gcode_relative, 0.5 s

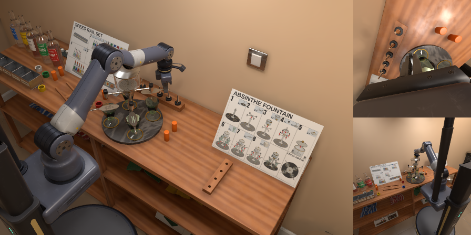R 671 -60 169, 0 0 -100, -70 -71 0, 7. Base. Camera -373 -870 1290, 58 41 -71, 58 -82 0

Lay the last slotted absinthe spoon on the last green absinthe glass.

G91 G1 X-17.0 Y-17.0 Z-26.8 A0.2 B-0.1 C1.7 S0.0
